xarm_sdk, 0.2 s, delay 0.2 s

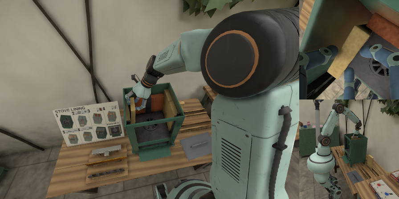R 453 208 382, 0 47 -88, 0 -88 -47, 39, tips 0 -28 146, 24 14 146, -24 14 147. Base. Head -10 49. Camera 48 196 875, 64 -12 -76, -18 -98 0
arm.set_servo_cartesian([452.9, 207.9, 382.0, -152.2, -0.2, 0.1])
arm.set_gripper_position(236)
arm.move_thumb(0.0, -27.9, 146.5)
arm.move_index(23.6, 14.0, 146.3)
arm.move_middle(-23.9, 14.1, 146.5)
base.move(0.0, 0.0, 0.0)
head.move(-10.4, 49.1)

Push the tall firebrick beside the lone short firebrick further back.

arm.set_servo_cartesian([453.2, 215.2, 384.1, -151.0, -0.2, 0.1])
arm.move_thumb(0.0, -27.8, 146.5)
arm.move_index(23.5, 13.8, 146.2)
arm.move_middle(-23.6, 13.7, 145.8)
base.move(0.0, -0.1, 0.0)
head.move(-10.6, 49.1)
